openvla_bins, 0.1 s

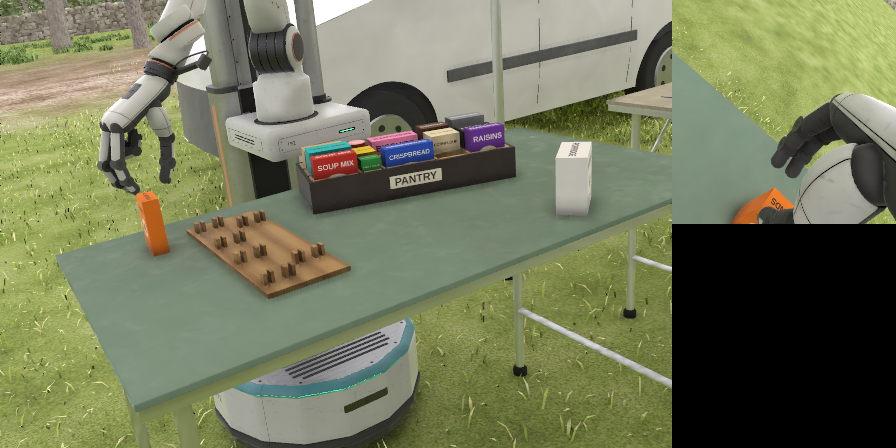R -362 -87 1320, 13 93 33, -77 30 -56, 47, tips 22 33 177, 34 101 178, 9 101 178, -14 57 94, -30 56 84. Base. Camera 491, -12 -93 -34

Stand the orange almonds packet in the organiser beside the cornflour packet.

124 129 136 130 140 133 88 128 128 128 128 128 128 128 128 128 128 128 128 128 128 128 128 128 128
